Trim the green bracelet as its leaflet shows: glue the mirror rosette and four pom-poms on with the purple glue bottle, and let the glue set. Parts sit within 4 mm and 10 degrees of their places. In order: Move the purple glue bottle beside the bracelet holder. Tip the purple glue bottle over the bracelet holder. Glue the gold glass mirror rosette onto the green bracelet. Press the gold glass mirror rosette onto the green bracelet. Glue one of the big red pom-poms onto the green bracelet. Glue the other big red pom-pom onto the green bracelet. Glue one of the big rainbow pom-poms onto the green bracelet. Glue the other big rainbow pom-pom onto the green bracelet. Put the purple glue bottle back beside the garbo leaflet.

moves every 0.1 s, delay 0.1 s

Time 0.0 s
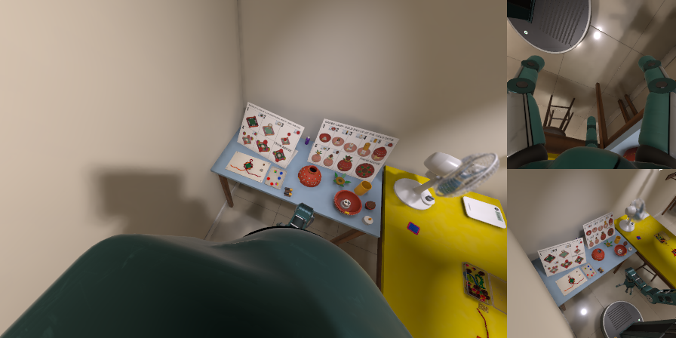C557 R543730293500600500549500587148t500416653i573542653m427542653e516646259

hold
R501499502501501500500
R501498505503503499500
R503496511506507498500t500506500i495497500m505497500
R504494517510512498500t500512500i490494500m510494500
R505490523513515498500t500511500i490494500m510494500
R506487527515518498500t500509500i491495500m509495500
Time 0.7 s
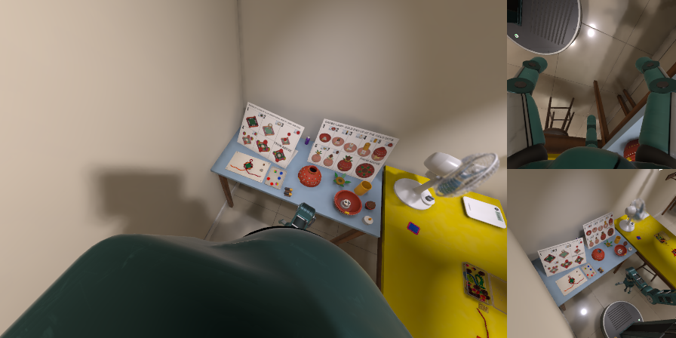C557 R544728298503600508557492582138t500422653i567539653m433539653e516646258

R507483528516520499500t500506500i491495500m509495500
R507480528516520500500t500505500i491495500m509495500
R507476528516520502500t500505500i491495500m509495500
R506473527516520503500t500507500i491495500m509495500
R506470526516520504500t500508500i490494500m510494500
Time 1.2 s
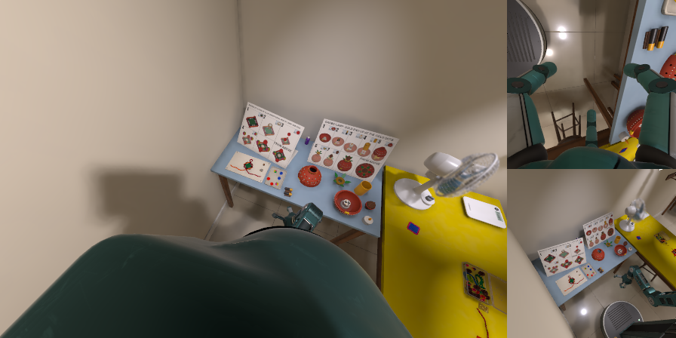C557 R548719313511594533581472552109t500434653i553531653m447531653e514647254

R505466525516519506500t500508500i490494500m510494500
R504463525516519508500t500508500i490494500m510494500
R503461524515518510500t500508500i490494500m510494500
R503458523515517511500t500508500i489494500m511494500
R503454523516516512500t500510500i489494500m511494500
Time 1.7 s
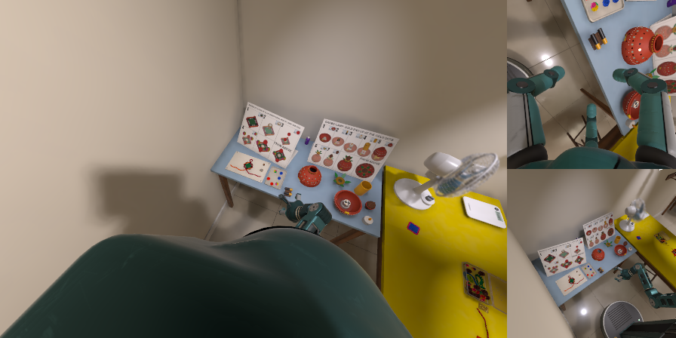C557 R551700327516584553596475512078t500447653i538522653m462522653e512647251

R502452522516515514500t500512500i495497500m505497500
R502449521516514515500t500512500i496497500m504497500
R502446520516513516500t500509499i498499499m502499499
R502444519516511516500t500507498i488493496m512493496
R501442518516509517500t500503500i499499500m501499500
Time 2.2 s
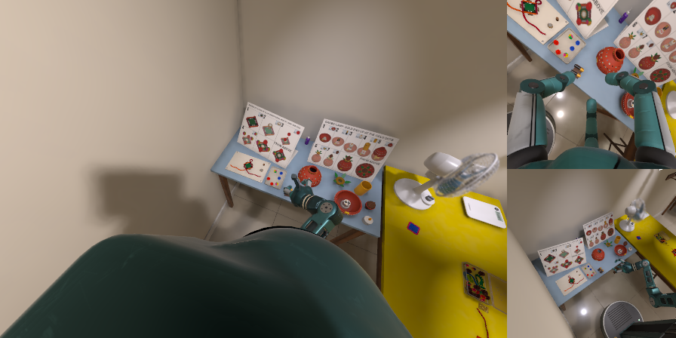C557 R552673339513570570598501480051t500464653i528516653m472516653e514647252

R500442515515507518500t500505499i495497499m505497499
R499446512514505517500t500514496i487492494m513492494
R498452510512503515500t500501501i503502501m497502501
R498464506509502511500t500497502
R499477503506501507500
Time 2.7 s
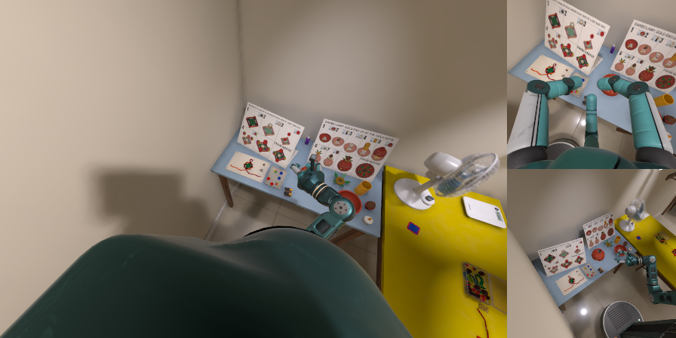C557 R551644347503553585589537474026t500475650i517510649m483510649e518646255

R499489502
R500496501501500501500t500499500m498501500
hold
hold
hold
B503500500
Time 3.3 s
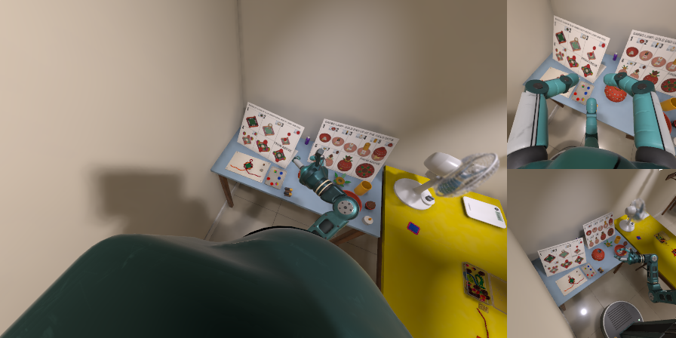C557 R550637348501549587586544475045t500469653i526515653m473516652e519646255

B512500500
B525500500
R502502504500500500500 B537500500
B547500500
B555500500
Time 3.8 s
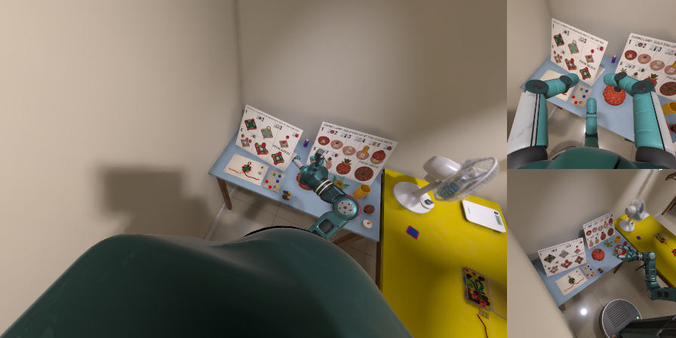C557 R551637348501548588586544475045t500469653i526515653m473516652e520646257

B562500500
B566500500
B567500500
B566500500
B562500500
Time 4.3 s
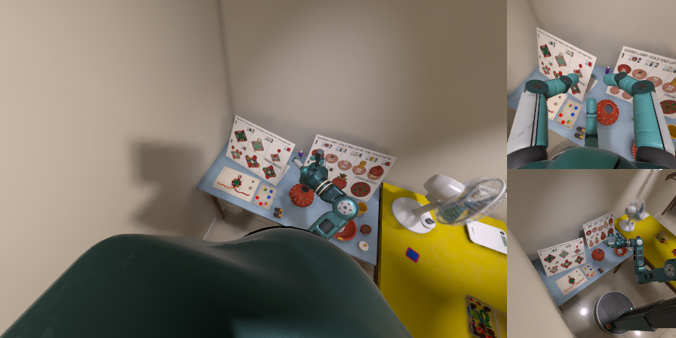C557 R550637348501549587586544475045t500469653i526515653m473516652e519646255

B557500499
B548500499
B538500500
B527500500
B515500500
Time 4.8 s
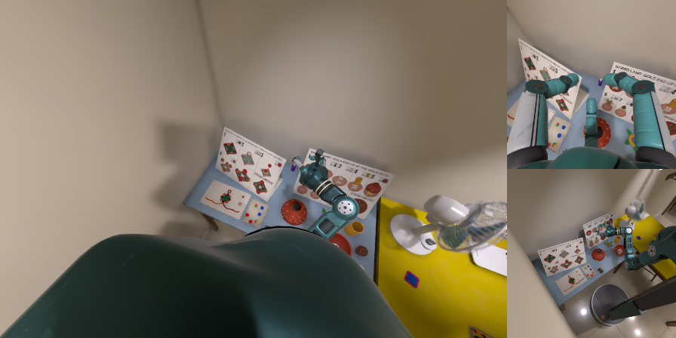C557 R550638347500549587586544475045t500469653i526515653m473516652e519646254

hold
R498498497
hold
hold
hold
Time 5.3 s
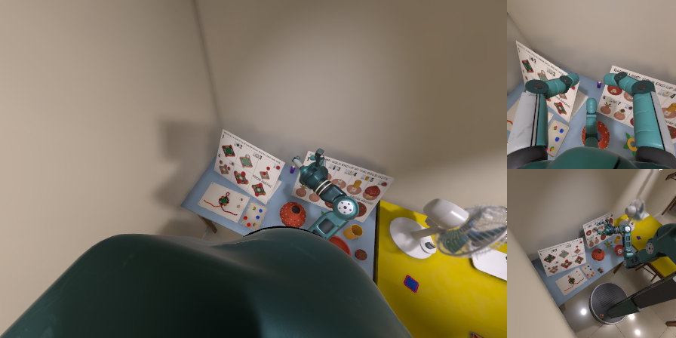C557 R551637348501548587586544475045t500469653i526515653m473516652e520646256

hold
R500501501
R500504499e500505500
R499509499e500510500
R500515499e500516500
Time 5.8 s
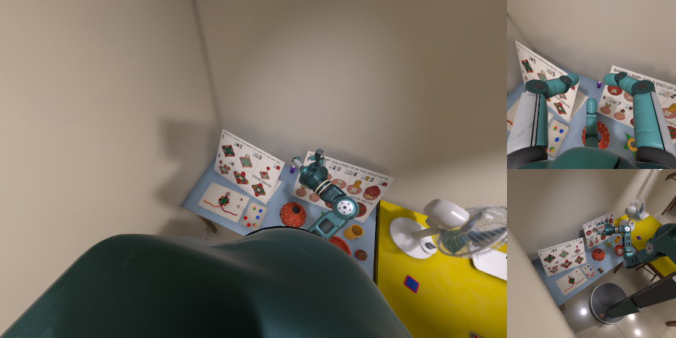C557 R550638348501549587586544475045t500469653i526515653m473516652e519646255

R500519500e500519500
R501524501e499522499
R500527501e498522499
R500525500e499522499
R499522499e500522500
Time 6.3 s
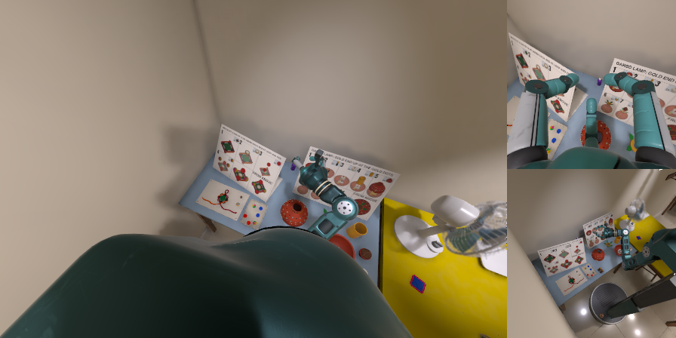C557 R550639348501549587586544475045t500469653i526515653m473516652e519647255

R500522500e500522500
R500521500e500522500
R500521500e500521500
R500521500e500521500
R500521500e500521500
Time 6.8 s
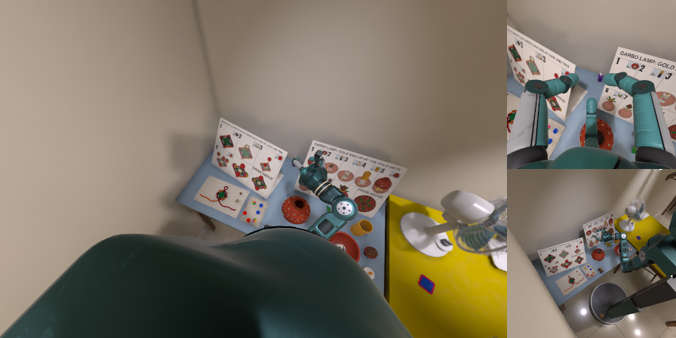C557 R550639348501548587586544475045t500469653i526515653m473516652e519646255

R500521500e500521500
R500520500e500521500
R500522500e500521500
R500520500e500521500
R500520500e500521500
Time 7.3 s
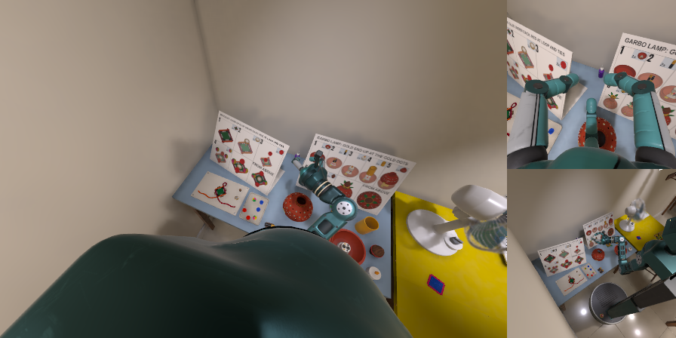C557 R550639348501549587586544475045t500469653i526515653m473516652e519647255

R500520500e500521500
R500520500e500521500
R500521500e500521500
R500522500e500521500
R500521500e500521500
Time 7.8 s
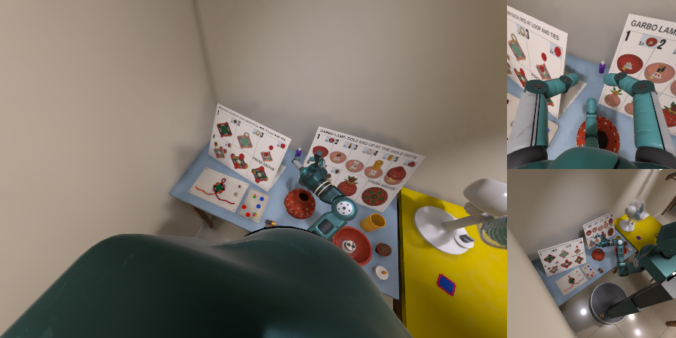C557 R550639348501548587586544475045t500469653i526515653m473516652e519646255

R500520500e500521500
R500518500e501521501
R500515500e502521502
R500511500e502516502
R500505500
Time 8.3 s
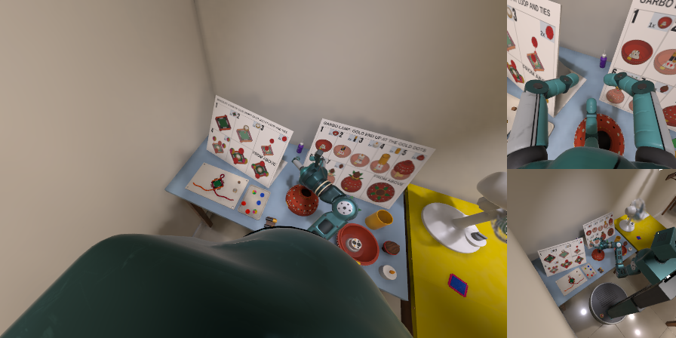C557 R550637348501549587586544475045t500469653i526515653m473516652e519647255

hold
hold
hold
hold
R500505505500499499500
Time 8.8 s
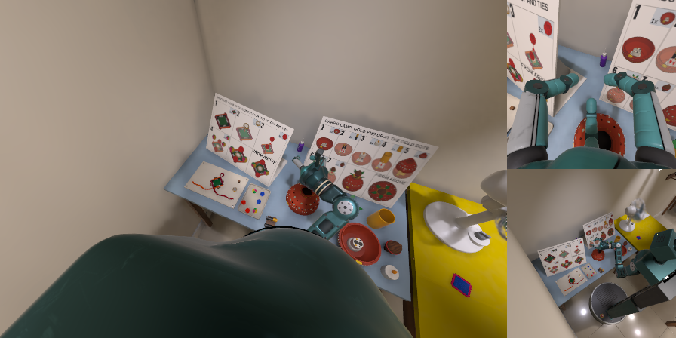C557 R550637348501549587586544475045t500469653i526515653m473516652e519646255

R500509511500497498500
R501515519500495497500
R501519524500494495500
R501522525501492494500
R502523524501491494500
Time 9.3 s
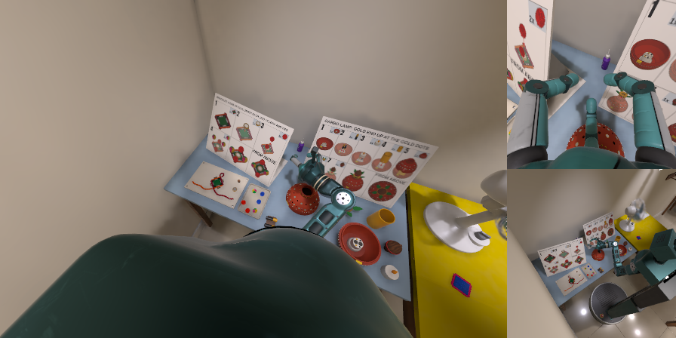C557 R550645357496548588591538484045t500469653i526515653m473516652e523644261

R502524523501489494500
R502525522501487494500
R499524521501487493500
R496523521501488493500
R492521521499490495500
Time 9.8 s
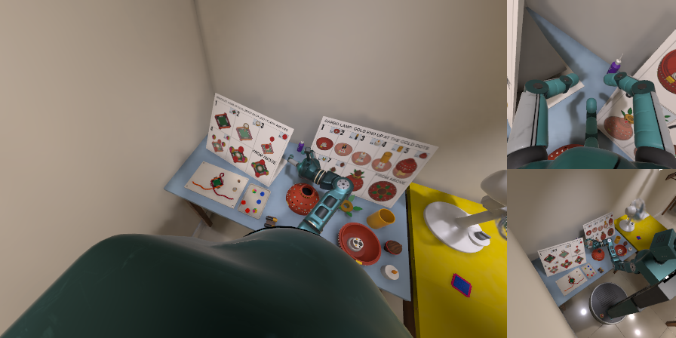C557 R550657368483547587596528503045t500469653i526515653m473516652e530640270

R489518520498493498500
R487516520496497503500
R488515520494500507500
R490512519492504509500
R494510517491508508500
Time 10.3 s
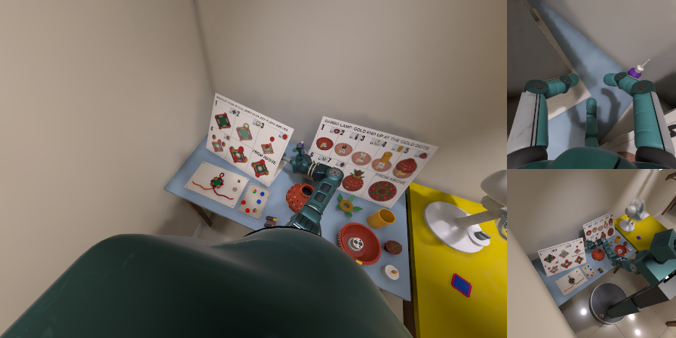C557 R544666379475551582594532509045t500469653i526515653m473516652e535633281

R498508514490511505500
R502506512490512501500
R505504510491512497500
R507503509492511494500
R509503508493512492500
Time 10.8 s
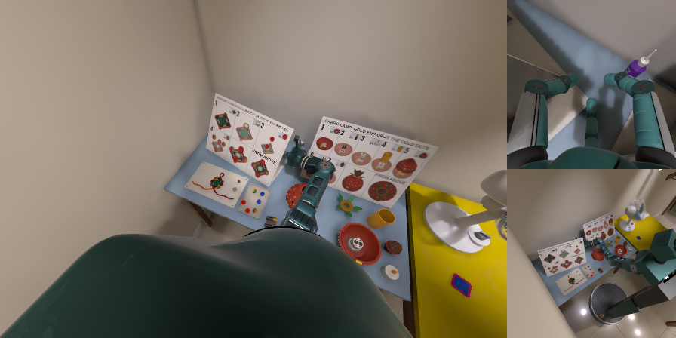C557 R546670386491565575593533482046t500469653i526515653m473516652e532633284

R510503508494512491500
R511503508496512491500
R511502508498512491500
R509501505499510493500
R506500503499507496500
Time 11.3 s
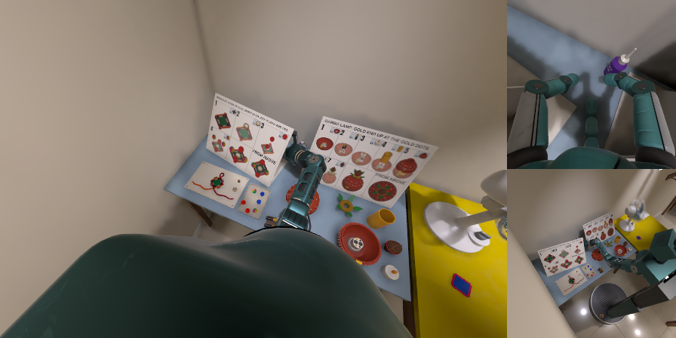C557 R552672390516570570590518461046t500469653i527515653m473516652e527634285

hold
R501501501500501499500
hold
hold
R502500501501502499500
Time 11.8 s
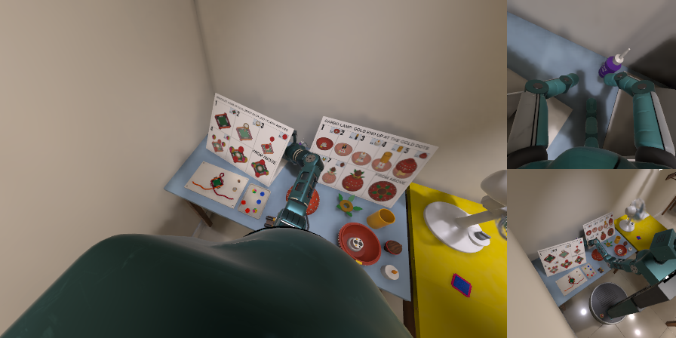C557 R553672390520570569589516458046t500469653i526515653m473516652e527634285

R504500503501506498500
R507501506502510498500
R509502508502512498500
R509503508503513499500
R509502509504514501500
